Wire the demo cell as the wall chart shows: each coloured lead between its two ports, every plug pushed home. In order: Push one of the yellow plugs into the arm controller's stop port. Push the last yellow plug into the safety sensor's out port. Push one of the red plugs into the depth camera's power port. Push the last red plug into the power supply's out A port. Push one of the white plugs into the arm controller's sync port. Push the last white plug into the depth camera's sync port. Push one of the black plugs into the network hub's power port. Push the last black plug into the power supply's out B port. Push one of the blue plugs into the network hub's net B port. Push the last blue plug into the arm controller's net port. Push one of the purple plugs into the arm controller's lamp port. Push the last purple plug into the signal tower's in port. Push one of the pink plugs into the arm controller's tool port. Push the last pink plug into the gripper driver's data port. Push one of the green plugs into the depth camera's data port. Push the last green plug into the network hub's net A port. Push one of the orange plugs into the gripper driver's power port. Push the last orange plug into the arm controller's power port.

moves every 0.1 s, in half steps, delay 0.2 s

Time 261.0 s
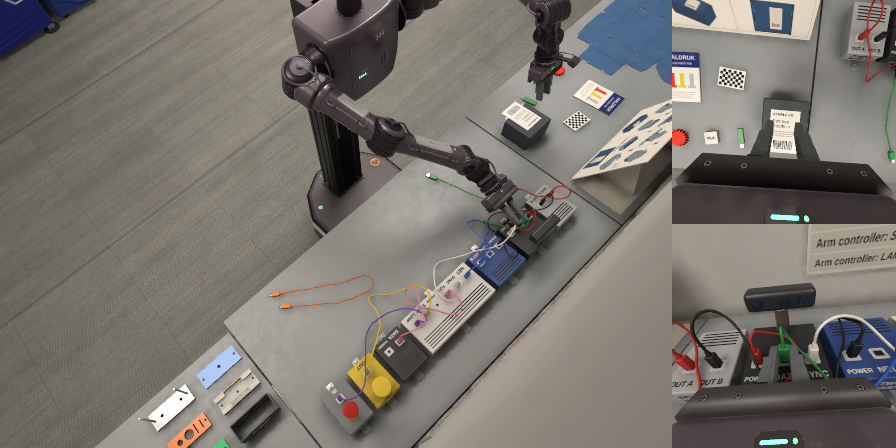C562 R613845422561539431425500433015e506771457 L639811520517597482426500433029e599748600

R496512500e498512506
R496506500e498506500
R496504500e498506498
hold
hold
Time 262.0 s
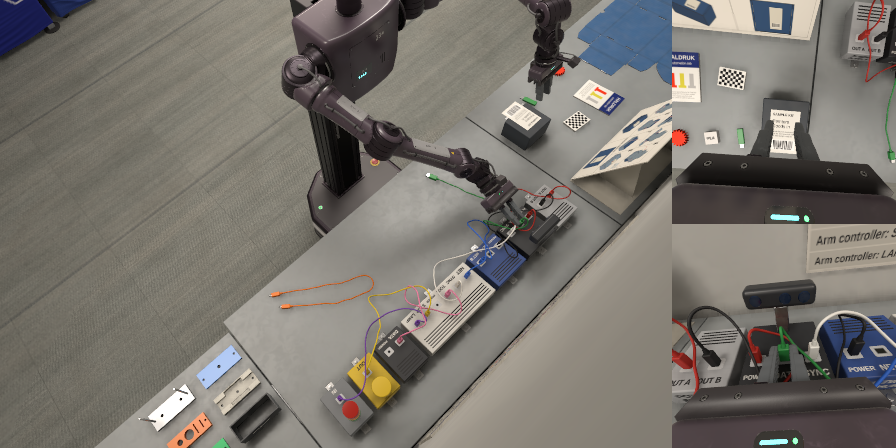C562 R613846422561540432425500433015e504773456 L639811520517597482426500433029e599748600

hold
hold
R494494504
R485486511
R475476523504498502500
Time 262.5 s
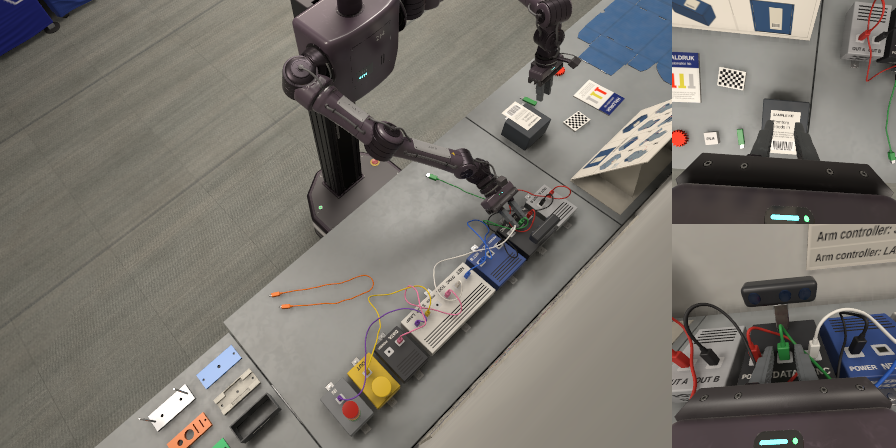C562 R613847422561541432425500433029e504774456 L639812520517597482426500433029e599748600

R460464536510496508500
R448458550513496513500
R437464557519492521500
R433474559527490529500
R433482557530488535500
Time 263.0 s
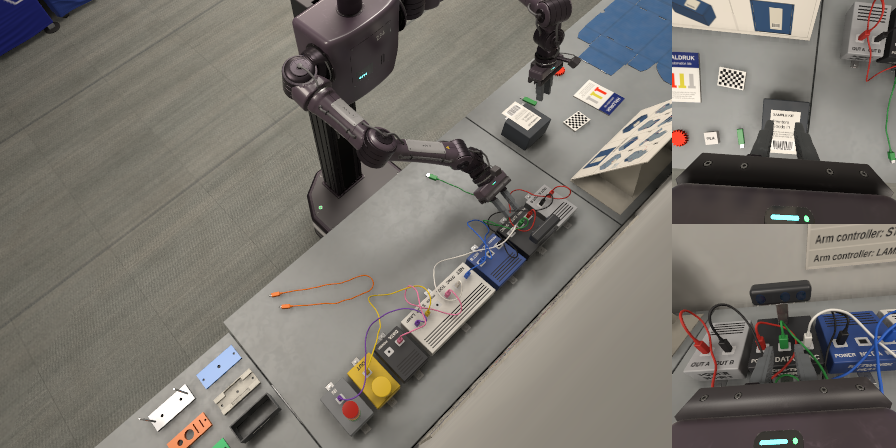C562 R605840430560548436427500432029e498767445 L639812520517597482426500433029e599748600

R431492557532486538500
R429500557530488539500e494508498
R427504557530488541500
R429508559530488541500e514494509
R427512559530488541500e520482509
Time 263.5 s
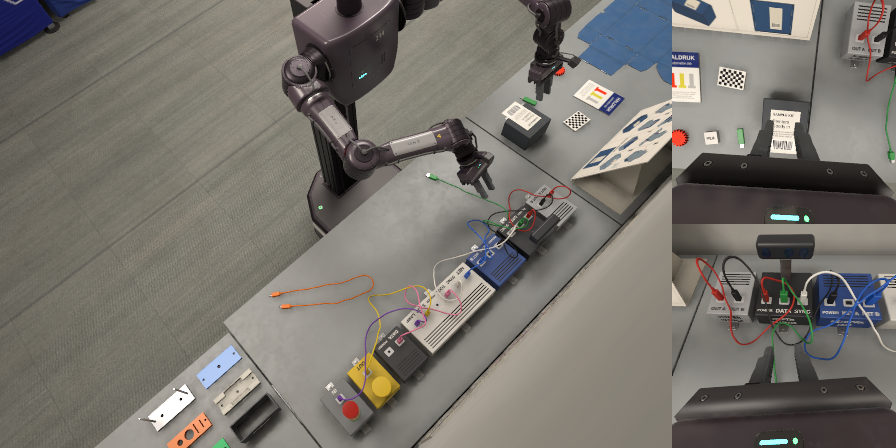C562 R587836446546579460436498423029e488768438 L639812520517597482426500433029e599748600

R427514559530488541500e526468509
R427520559528488543500e529466513
R427526559528488543500e533472520
R427530559528488543500e535474524
R429532557526488541500e541476530
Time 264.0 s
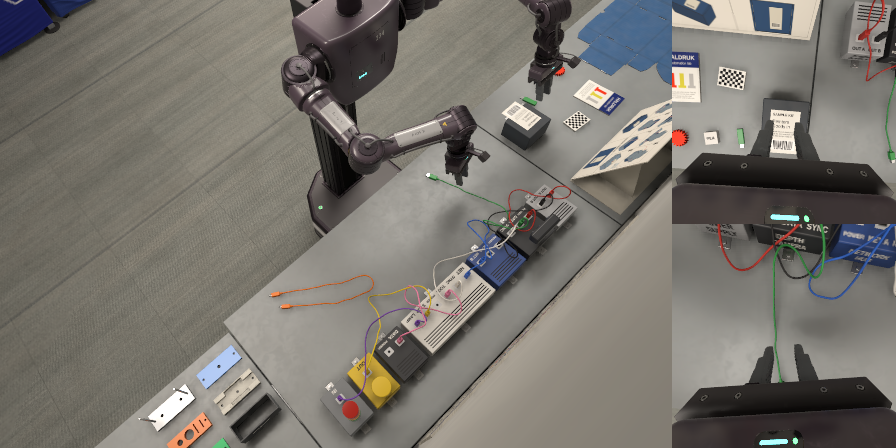C562 R569840462515598488447498415029e493763439 L639812520517597482426500433029e599748600

R436530551522488539500e540482536
R452522538517490529500e537488534
R469514525511494519500e523490525
R481510511e515492515
R492506504502500502500e514494511
